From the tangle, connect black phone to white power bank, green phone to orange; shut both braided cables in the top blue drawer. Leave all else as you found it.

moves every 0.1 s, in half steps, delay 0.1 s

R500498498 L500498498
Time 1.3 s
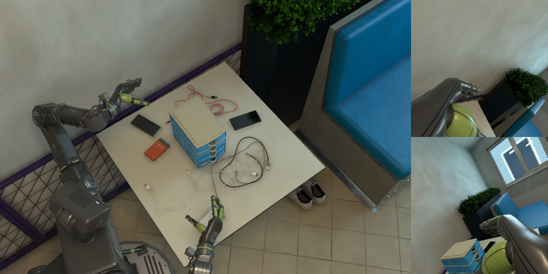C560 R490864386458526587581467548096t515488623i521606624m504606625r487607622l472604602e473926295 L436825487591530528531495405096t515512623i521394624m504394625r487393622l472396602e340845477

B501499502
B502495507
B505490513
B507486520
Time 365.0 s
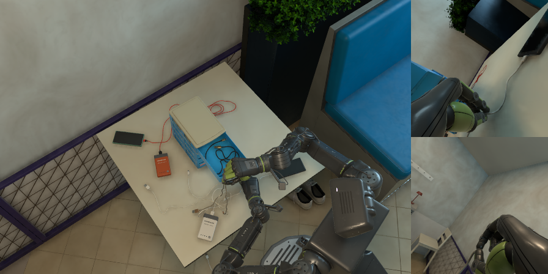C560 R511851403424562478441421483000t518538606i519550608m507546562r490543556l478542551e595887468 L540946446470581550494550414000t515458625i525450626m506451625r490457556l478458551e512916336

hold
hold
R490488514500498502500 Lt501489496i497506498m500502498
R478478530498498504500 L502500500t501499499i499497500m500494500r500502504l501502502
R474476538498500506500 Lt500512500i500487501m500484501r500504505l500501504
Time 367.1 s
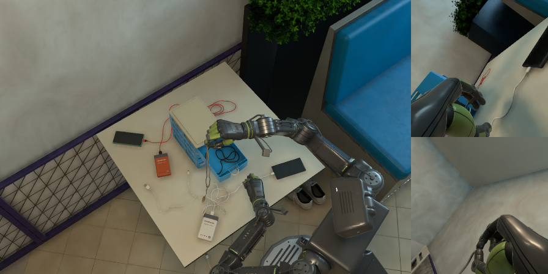C560 R495817424414546478455411489000t518538606i519550608m507546562r490543556l478542551e594870467 L544935438470581550493550414031t515476624i524431625m506430625r490460566l479461560e509912333

L510470462e490486478
R502498500 L506482476
L504492492
hold
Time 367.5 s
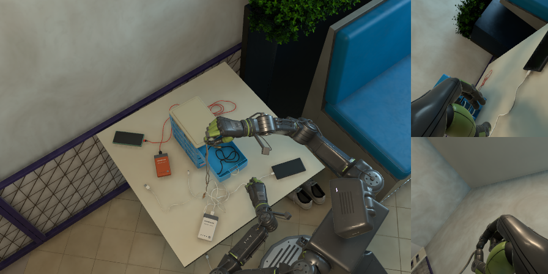C560 R495815425414545478456411489000t518538606i519550608m507546562r490543556l478542551e593868467 L546931432470581550493550414030t515476624i524431625m506430625r490460566l479461560e508909329

hold
L502498500
hold
hold
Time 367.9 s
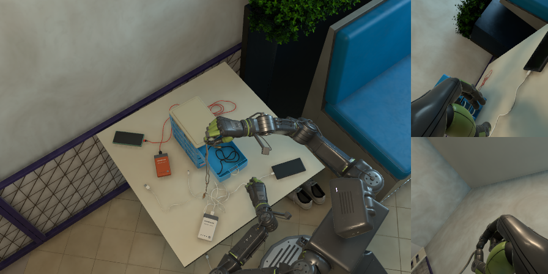C560 R495815425414545478456411489000t518538606i519550608m507546562r490543556l478542551e593868467 L546931432470581550493550414030t515476624i524431625m506430625r490460566l479461560e508909330

hold
R502500508 L488472480
R500502516 L470450460502500498500
R498504520 L448454456504500496500
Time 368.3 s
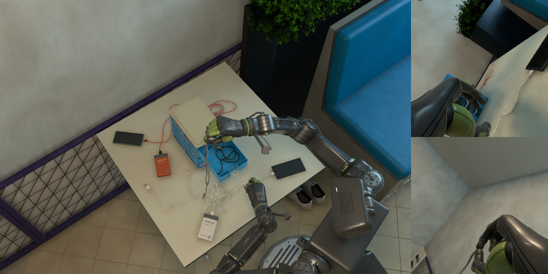C560 R495815426414545478456411489000t518538606i519550608m507546562r490543556l478542551e593868467 L544927429470581550493550414030t515476624i524431625m506430625r490460566l479461560e507908328

R498504518 L430472464506502494500
R498504520 L414488470508504492500
R500504520 L404498472508504490500e508456406
R500504520 L400502472510504488500e514460422
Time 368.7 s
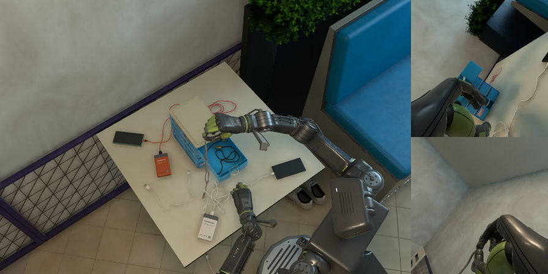C560 R494817430414545478456411489000t518538606i519550608m507546562r490543556l478542551e595869468 L528922422475580554495555416030t515476624i524431625m506430625r490460566l479461560e505899309

R500504522 L400500474510504488500
R500504522 L400502474510504488500
R500502520 L402502476510504488500
R500502520 L404502476510504488500
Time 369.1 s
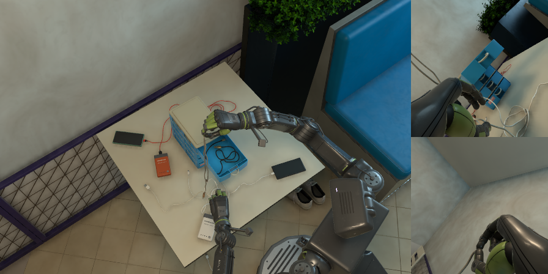C560 R493818435414545478456411489000t518538606i519550608m507546562r490543556l478542551e596870469 L506923417484578560498561421030t515476624i524431625m506430625r490460566l479461560e508891294

R500504520 L410498474510504490500
R500504522 L430488468508502490500
R502502518 L456478462504502490500
R504500510 L492466454498502492500
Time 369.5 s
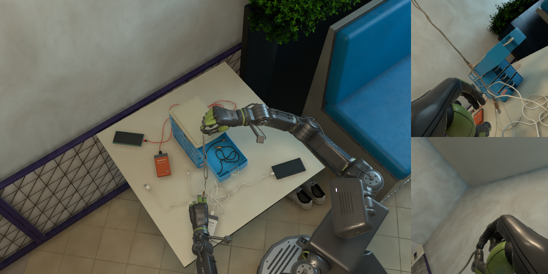C560 R492819439414545478456411489000t518538606i519550608m507546562r490543556l478542551e597871470 L489922411492575566501566425030t515476624i524431625m506430625r490460566l479461560e508883291

R504498504 L522456450496502494500
L538456454494502494500
L540460458494502496500e528464460
L538462464494500496500e528472464
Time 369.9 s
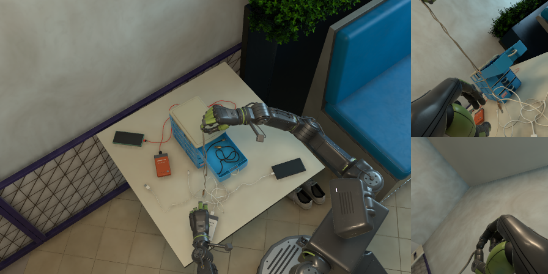C560 R492819440414545478456411489000t518538606i519550608m507546562r490543556l478542551e597871470 L492915401496577564503564423030t515476624i524431625m506430625r490460566l479461560e512872283

L526476478e518484478
Le506494492
L504498500
hold
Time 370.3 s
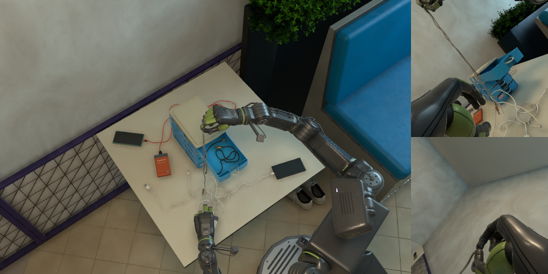C560 R492820440414545478456411489000t518538606i519550608m507546562r490543556l478542551e597871470 L497910396497578562505562422030t515476624i524431625m506430625r490460566l479461560e516869277

hold
hold
hold
hold
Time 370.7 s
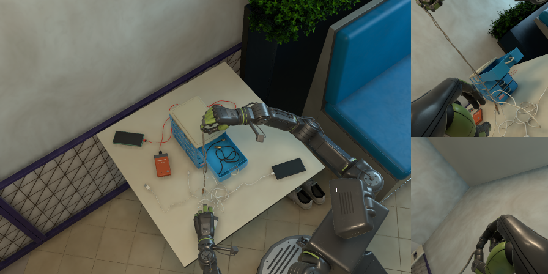C560 R492820440414545478456411489000t518538606i519550608m507546562r490543556l478542551e597871470 L497910396497578562504562422030t515476624i524431625m506430625r490460566l479461560e516868277

R506496502
hold
hold
hold
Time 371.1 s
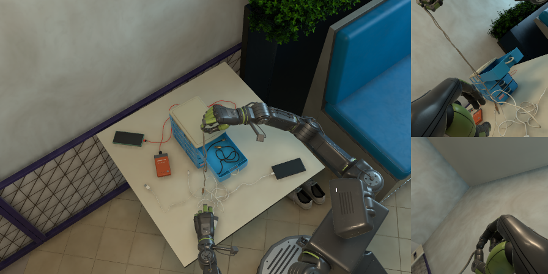C560 R492819440414545478456411489000t518538606i519550608m507546562r490543556l478542551e597871470 L497910396497578562504562422030t515476624i524431625m506430625r490460566l479461560e516868277

hold
hold
hold
L500504508500490490500t500499500i500501500m500501500
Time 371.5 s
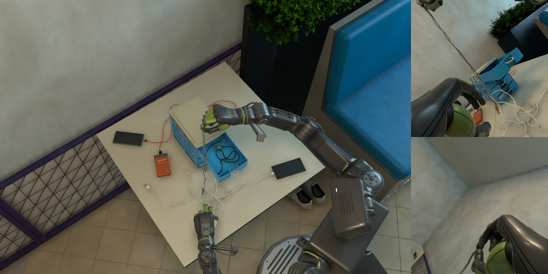C560 R492819440414545478456411489000t518538606i519550608m507546562r490543556l478542551e597871470 L497910396497578562504562422030t515476624i524431625m506430625r490460566l479461560e516868277

L498512516502480480500t500495499i499503499m500503499r500500499l500500499
L498518520504476474500t500499500i500501500m500501500r499500500l501500500
L498518518504476474500t500495499i500503499m500503499r500500499l500500499
L498516518504476474500t500501500i500499500m499500500r500500501l500500501
